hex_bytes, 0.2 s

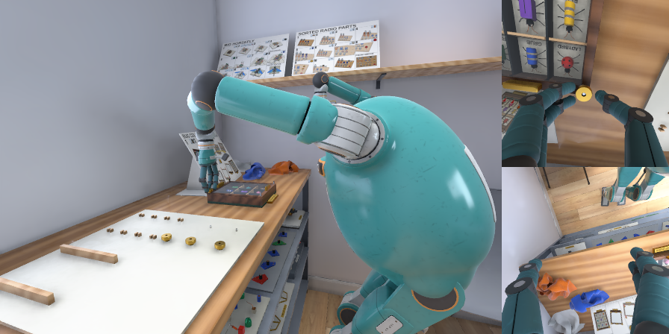R 323 54 1183, 0 100 0, -52 0 -86, 126, tips 0 -75 146, 12 74 147, -12 74 147. L -166 236 918, 0 100 1, -26 1 -97, 28, tips 0 23 145, 12 -23 147, -12 -22 147. Base. Camera 299, -1 17 98, 100 3 0

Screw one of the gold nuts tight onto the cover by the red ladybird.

8008008008008008000008008008008008008008008008008008018167E4805825DD48007DF800800827800800827800800800800
